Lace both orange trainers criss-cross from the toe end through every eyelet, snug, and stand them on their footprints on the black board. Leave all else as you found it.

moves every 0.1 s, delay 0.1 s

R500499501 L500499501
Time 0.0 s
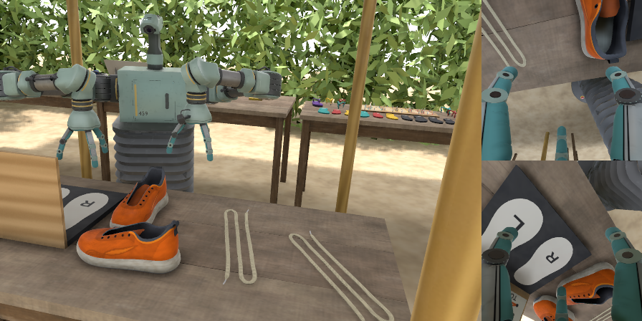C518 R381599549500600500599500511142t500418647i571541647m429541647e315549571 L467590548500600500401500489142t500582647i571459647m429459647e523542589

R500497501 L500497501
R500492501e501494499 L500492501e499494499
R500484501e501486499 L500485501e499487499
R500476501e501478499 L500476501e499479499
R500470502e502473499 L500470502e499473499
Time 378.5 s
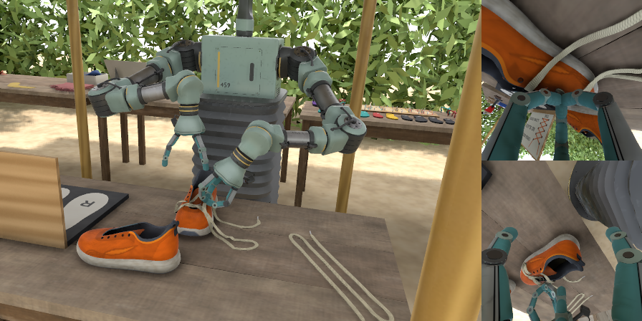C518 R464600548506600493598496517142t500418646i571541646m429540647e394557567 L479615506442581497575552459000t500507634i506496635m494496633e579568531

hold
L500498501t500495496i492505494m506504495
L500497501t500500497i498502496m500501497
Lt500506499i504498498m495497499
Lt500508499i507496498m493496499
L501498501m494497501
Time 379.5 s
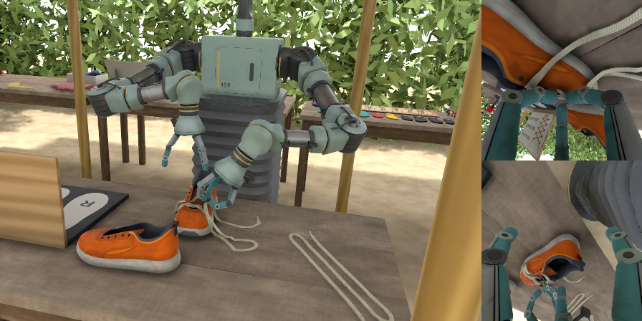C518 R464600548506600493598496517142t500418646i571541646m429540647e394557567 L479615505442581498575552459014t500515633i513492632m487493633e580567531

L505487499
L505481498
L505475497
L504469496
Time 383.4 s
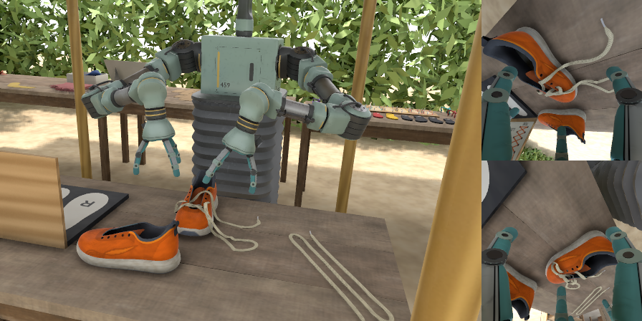C518 R443601530514599495598486512142t500418646i571541646m429540647e385561578 L492599514471596496595529486142t500582646i571459647m429459647e578554525

R509499439500503495500e537505468 L478498532502480479500
R522499441500503495500e547504462 L473499530501480479500
R533499445501503495500e553503461 L470499527500480478500
R541498449501503495500 L469499525499480479500
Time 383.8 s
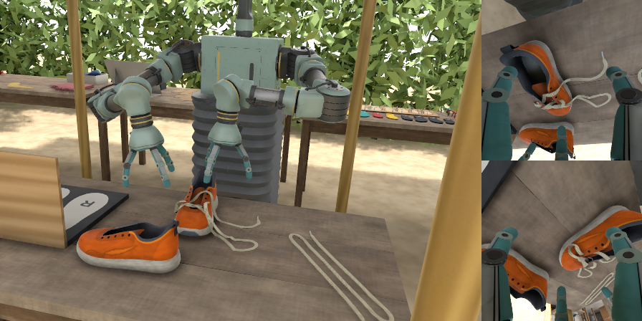C518 R443601510521598496597479509142t500418646i571541646m429540647e394562569 L487599524496600495600504509142t500582646i571459647m429459647e559541518

R546498453500504495500 L468500523497480479500
R547500458500503495500 L469502521496481480500
R537510472 L478512514497487486500e444496513
R523522488500501498500 L489523507e472517509
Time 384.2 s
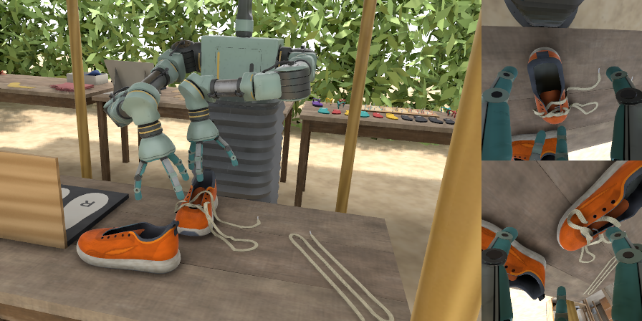C518 R456601492527596496596473504142t500418646i571541646m429540647e412561557 L478599532522597494593481532142t500582646i571459647m429459647e531529519

R511532500 L499533502e495531504
R506534505 L503535500e501534503
R504527504 L503528500
R503518503 L502518500
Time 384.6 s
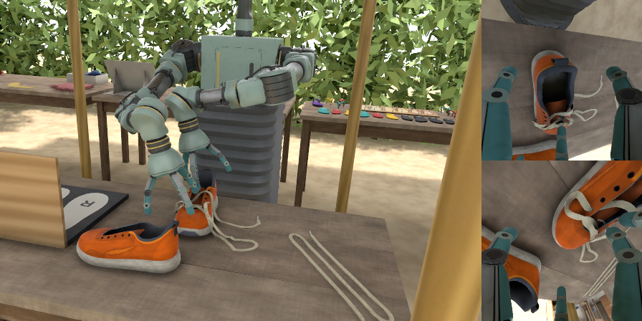C518 R462611489529596497596471504142t500418646i571541646m429540647e419565556 L475609534529596495589475537142t500582646i571459647m429459647e524535522

R503510502 L502511500
R502508502 L502509501
R502508501 L502508501
R502508501 L502508501
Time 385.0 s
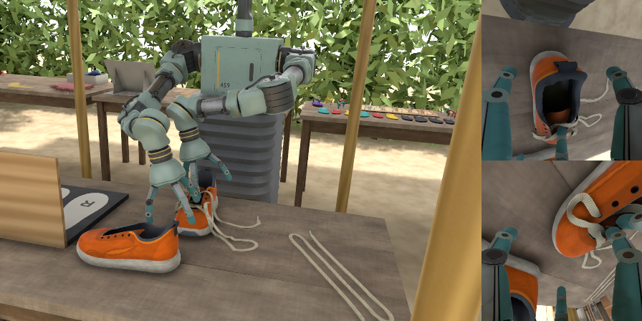C518 R462616490529596496596471504142t500418646i571541646m429540647e420569558 L475615534529596495589475537142t500582646i571459647m429459647e525540523

R502507499 L502507500
R502506498 L503506500
R502505498 L503506501
R502505499 L504506501m499500500
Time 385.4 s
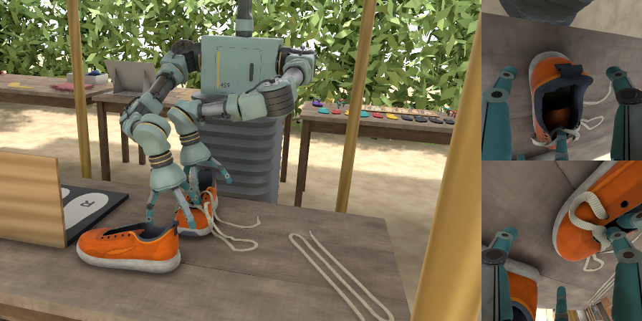C518 R463619489529596496596471504142t500418646i571541646m429540647e421570558 L476617533528596494590476537142t500582646i571459647m429459647e525542523

R503504500 L504506501
R504504500 L504505500
R503503501 L503504500t500499500
hold
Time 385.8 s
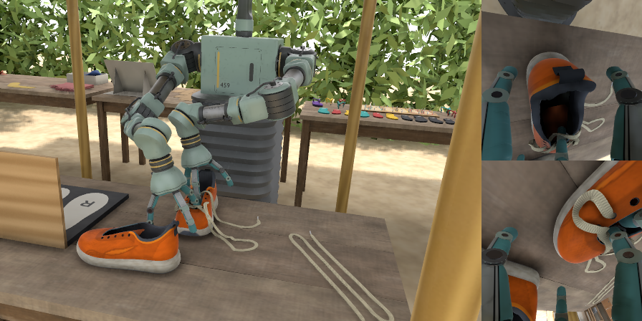C518 R463621489529596496596471504142t500418646i571541646m429540647e423570557 L477620533528596494590476537142t500583646i571459647m428458646e526544523

Rm500501500 L501500501m501501500
hold
Ri499500501
Lm502501501
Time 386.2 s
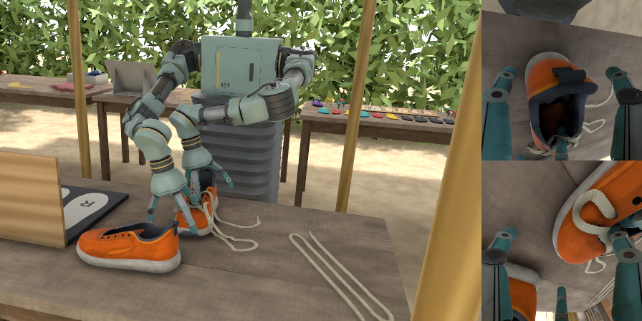C518 R463622489529595497596471504142t500418646i572541646m429541647e423570557 L477620533528596494590476537142t500582646i571459647m428458646e526545523

Ri498500501
hold
R501500502 L501500499m503502502
R502501503i497499501 L501501498
R503502504 L502502497
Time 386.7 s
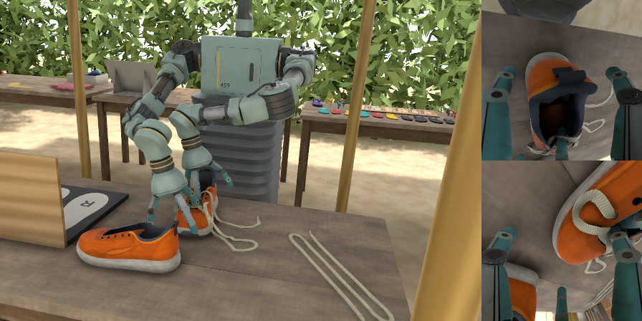C518 R464622489529596497596471504142t500418646i572542646m429541647e423570557 L477620533528596494590476537142t500582646i571459647m428459646e526545523

R503502505 L502503496
R502501506 L501502495
R502500506 L501501495
R501500505i500499500 Lm502499500
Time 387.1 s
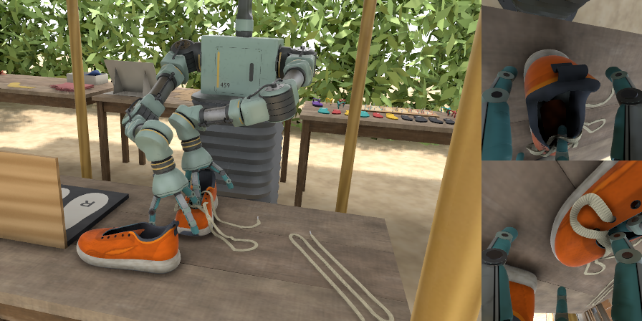C518 R464623490529596497596471504142t500418646i569541647m429541647e423571558 L477621532528596494590476537142t500582646i571459647m429461647e527545523

L501500498m501498499
R501498503499500502500i503500499 L501499499m499497499
R500496502499500503500i505500499 L500497500501500501500m499496499
R499495503499500504500 L499496500501500503500m498496499
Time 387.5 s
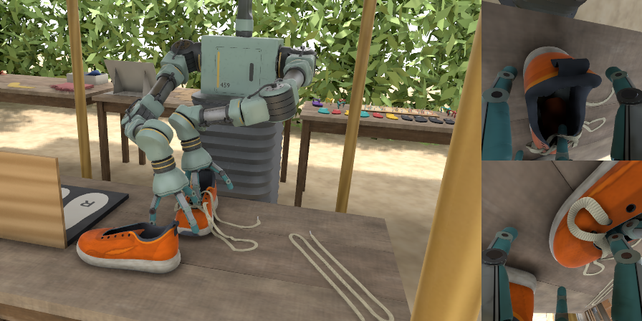C518 R464623491529596496596471503142t500418646i567541648m429541647e422572559 L477621531528596494590476537142t500581646i571459647m432462648e527545523

R498495503500500504500i507500498 L498495501501500505500m497495498
R497495503500500505500i507500497 L498496501501500505500m497494498
R497495503500499505500i508500497 L497496501501500505500m496493497
R497495503500499506500i509500497 L497496501501500505500m495493497
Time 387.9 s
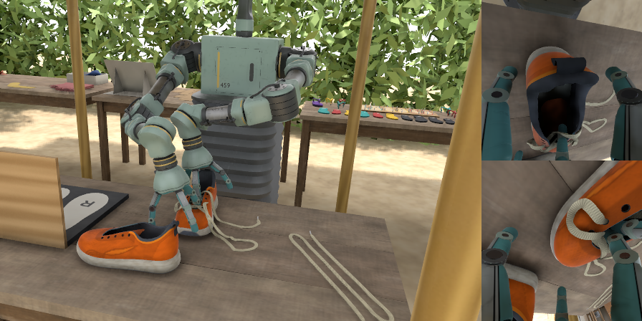C518 R464621491525597496597475503142t500418646i567541648m429541647e422571558 L476620531524597494590479538142t500581646i571459647m432462648e529545522

R497494503500499506500i509500497 L496496501501501505500
R497494503501500506500i510500496 L497495501501501506500m494493497
R497493504501500507500 L497494501501501507500m493493496e513508499
R497492504501499507500i510501496 L498493500501500508500m493493496
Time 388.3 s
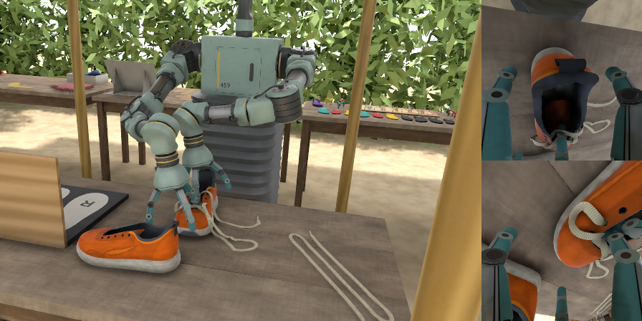C518 R462620491519598497598481503142t500418646i568540648m429541647e422569557 L475619532519598496591484537142t500581646i571459647m432461648e531546522

R498491504501499507500i511502496 L498493500501500507500
R499489503501499505500 L498490500500500505500m492493495
R500486503500499503500i512503495 L499488500500501503500m491493495
R500484503500499502500 L499485500m490493495
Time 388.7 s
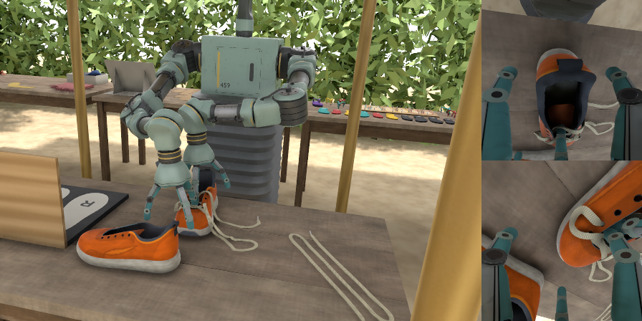C518 R461618492511599498599489502142t500418646i568539648m429541647e423567555 L474617533511599497592491537142t500581646i571459647m433459648e535547521

R500483504i512504494 L499484499500500502500m489494495
R500483504 L499483499
R500483503501499501500i513505494 L499483499m489494494
R499481504i514506493 L498481500m488494494
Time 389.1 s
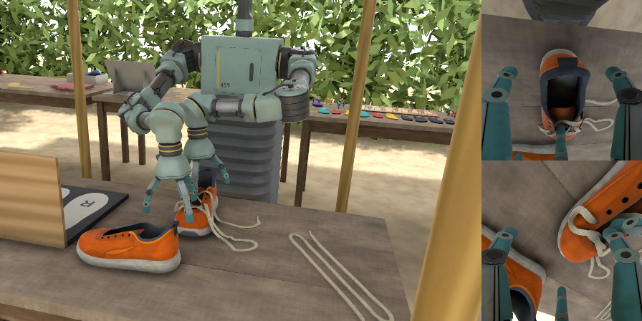C518 R460613492509600498600491502142t500418646i568538648m429541647e421564554 L474613533509600498593492537142t500581646i571459647m432459648e536544520

R497480505i514506493 L496480500
R496478506i514506493 L495478501m487494493
R496478506i515505493 L495478501
R498483505i516505492 L496483500
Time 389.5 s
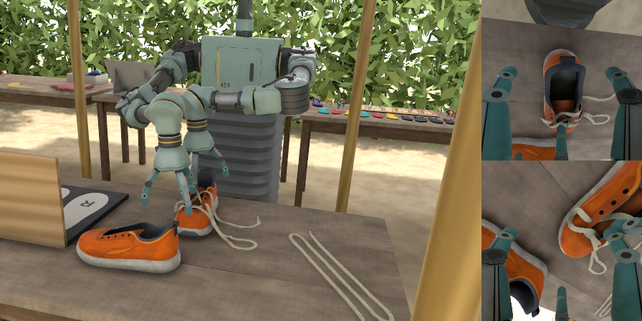C518 R459607492508600498600492502142t500418646i568540648m429541647e419560554 L473607534509600498593493537142t500582646i571459647m431459648e535539520

Ri516505492 Lm487493493
hold
Ri516505492 Lm486492492
Ri517506491
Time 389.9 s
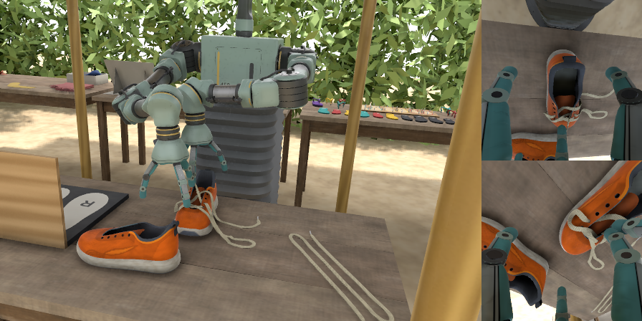C518 R458603493508600498600492502142t500418646i569540648m429541647e418558553 L471603534509600498593493537142t500582646i571459647m431460647e534536519

R500497503 L500497498m485491492
R496493504i518506491 L495493499e496501501
R490488505 L490488500m485491492
R486484506i518506490 L486484500
R484482507 L484482501499501500500
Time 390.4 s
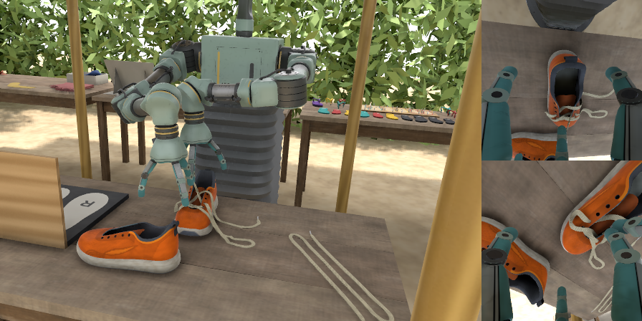C518 R457602493508600498600492502142t500418646i569541647m429541647e416557553 L470602535509600498593493537142t500582646i571459647m429460647e533535520

R481484509500500500500i518506490e485494504 L481484502499502501500m486491491
R477486511500501500500i519506490e482497507 L479486503499503501500
R475488513501502501500 L477489505499503502500
R474489513501503501500i519506490 L477489505499503502500m485491491
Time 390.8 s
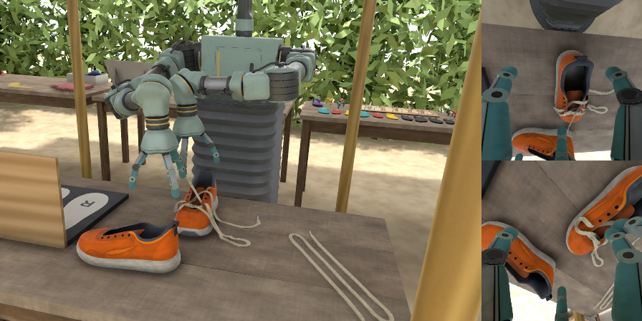C518 R450597495508600498600492501142t500418646i569541647m429541647e410555555 L464597536508600498593493535142t500582646i571459647m430460647e527532521

R474489513501502501500 L476489506499503502500
R473489513501502501500i520506490 L476489506500503502500
R473490514501502501500 L476490506500504502500m484490490
R472490514501503501500 L476490506500504502500
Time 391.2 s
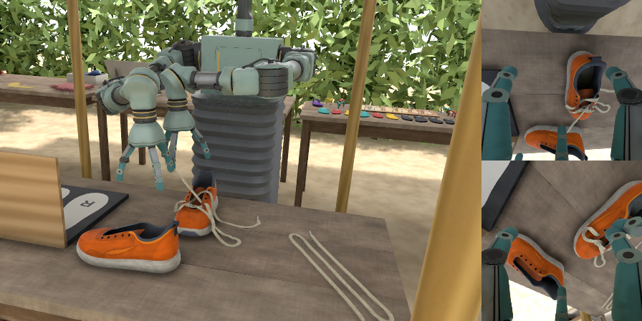C518 R441594498506600498600494497142t500418646i570541647m429541647e403552559 L456594539506600498595495532142t500582646i571459647m430460647e520530523

R472490515502503501500i519506489 L476491505499504502500e480503509
R471490515502503502500 L475491505499504502500
R471490515502503502500 L475491505499504502500
R472490514501503502500i519507489 L475491506500504502500m483490490
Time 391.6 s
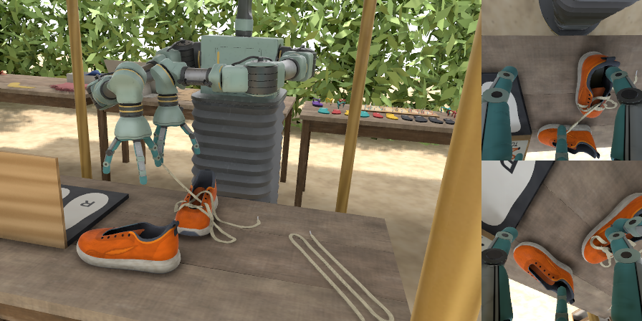C518 R430591502504600498600496492142t500418646i570540647m429541647e395549563 L448591543504600498596496528142t500582646i571459647m430460647e513529526

R472490514501503501500e483495512 L476491506500504502500m483489489
R472492514501503501500i520508489e484498513 L476493506500504503500
R476505513501503501500 L479505504499504503500m483489489
R480519512502502501500 L483519502499504502500
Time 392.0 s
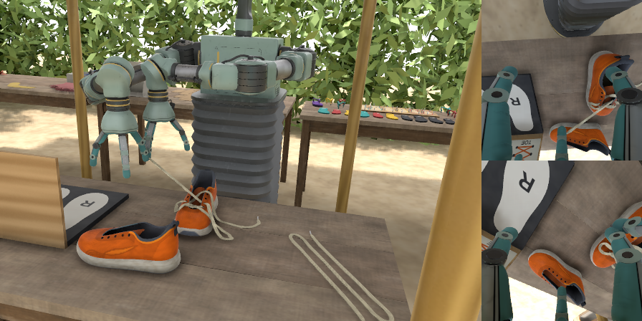C518 R420589506502600498599498487142t500418646i571540647m429541647e388547568 L439589546502600499597498523142t500582646i571459647m429459646e506529530

R484531511502502501500i519507488 L486531501499504502500
R486536509502502501500 L488536500
R491541508 L492541499499502501500
R496546506 L495546499499501501500e496541512
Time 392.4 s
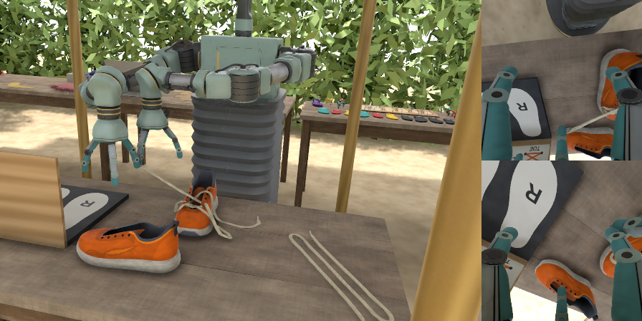C518 R413597509500600500599500483142t500418646i570540647m429541647e386553573 L433598548500600499598500519142t500582646i571459647m430460646e502536534

R499550505 L498550498m483488490
R501551504i521508489 L499551498
R502547504i521509488e515534508 L500547497
R503541503 L501541498
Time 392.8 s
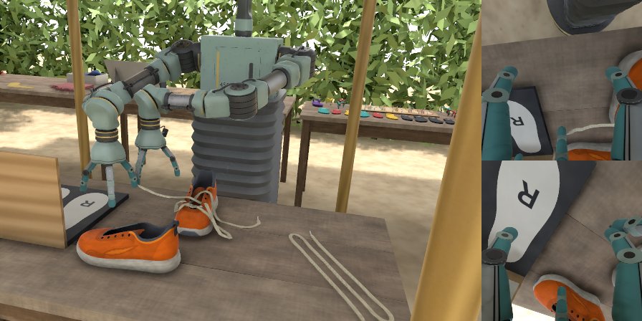C518 R411613510499600500598501482142t500418646i570540647m429541647e388563576 L432614548500600499598500518142t500582646i571459647m429459647e501549538

R502528498i521509488 L503528502
R499514491 L505514509
R497502485i521508488 L506502514
R497495484i516507490 L507495516m488492491
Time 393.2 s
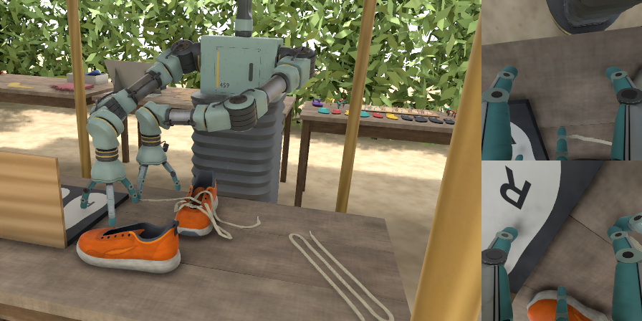C518 R410625509500600500598500483142t500418646i576542645m429541647e392570577 L432625550500600499598501518142t500582646i571459647m425457645e502557540

R498489487i509505493 L506489513m494495494
R499483492i501501498 L504483509m499499498
R499476497499500500500i487495508 L502477505m510506506
R501472499i484494509 L501474503m513508508
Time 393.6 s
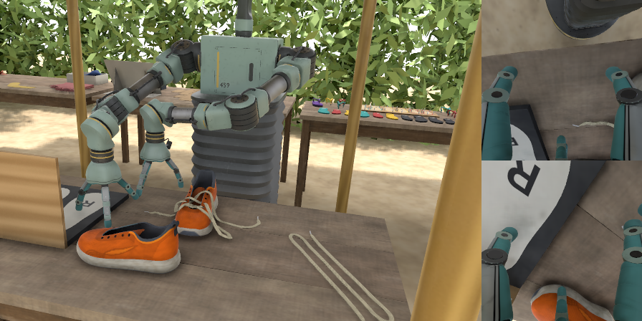C518 R409623504500600501599500483142t500418646i589548637m429541647e395568573 L434623554499600498598501518142t500582646i571459647m415450638e503556539

R501478501i486494508 L501479502m511507507
R501487501i491496504 Lm506505504
hold
hold
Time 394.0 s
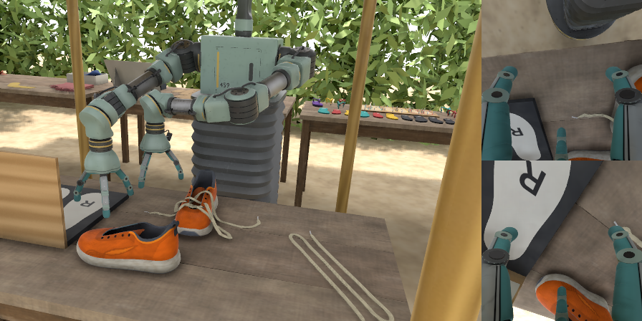C518 R409616504500600500599500483142t500418646i573542646m429541647e393564572 L434616555499600498598501518142t500582646i571459647m428458646e502551537

L501498500
Lm501500500
L501498501
R502498501
R502497501
